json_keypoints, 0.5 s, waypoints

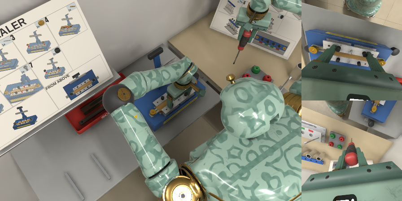R 409 -316 285, 0 0 -100, 78 63 0, 29. L 411 -25 92, 0 0 -100, -11 99 0, 93. Base. Camera 1 392 1096, 41 -27 -87, -55 -83 1
{"right": {"points": [409.8, -315.5, 405.3, 390.5, -331.2, 285.4, 428.2, -300.5, 285.2]}, "left": {"points": [410.5, -25.1, 211.6, 404.6, 30.5, 91.5, 417.3, -81.3, 91.8]}, "base": [0.0, 0.0, 0.000]}

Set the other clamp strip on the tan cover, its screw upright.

{"right": {"points": [409.9, -315.4, 405.5, 401.5, -322.2, 285.5, 417.4, -309.3, 285.5]}, "left": {"points": [409.8, -24.7, 195.1, 405.4, 26.1, 75.0, 416.9, -75.9, 75.3]}, "base": [0.1, -0.1, 0.000]}
